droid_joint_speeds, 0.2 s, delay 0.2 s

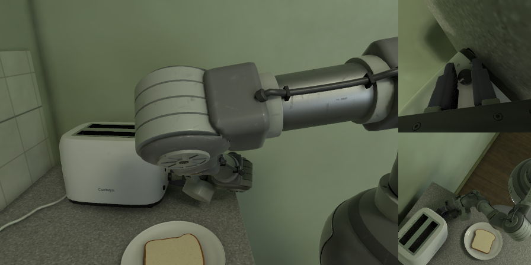R joints -50 94 -47 118 13 -72 -3, 578 23 37, 93 7 -37, -36 45 -82, 23. Torso joints 302. Camera 83 435 406, 65 -68 -34, -72 -70 0

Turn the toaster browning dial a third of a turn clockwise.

[0.30, -0.27, 0.01, -0.04, -0.79, -0.05, 0.49, 0.84, 0.000]
